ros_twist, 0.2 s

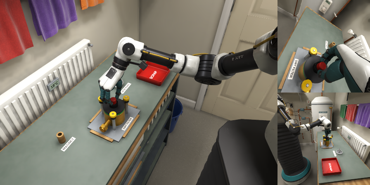R 470 -384 146, 0 0 -100, 64 76 0, 23, tips 15 28 124, 24 66 125, 6 66 125, -10 40 66, -21 39 59. Base. Camera 336 234 756, 3 -74 -67, -100 -6 2

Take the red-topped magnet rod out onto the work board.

twist: {linear: {x: 0.000, y: 0.000, z: 0.000}, angular: {x: 0.00, y: 0.00, z: 0.00}}
gripper: {position: 0.004}
thumb: {thumb_x: 0.008, thumb_y: 0.073, thumb_z: -0.023}
index: {index_x: -0.005, index_y: -0.035, index_z: -0.010}
middle: {middle_x: 0.000, middle_y: -0.037, middle_z: -0.015}
ring: {ring_x: 0.000, ring_y: 0.000, ring_z: -0.010}
little: {little_x: 0.003, little_y: -0.001, little_z: -0.014}
cmd_vel: {linear: {x: 0.000, y: 0.000}, angular: {z: 0.00}}
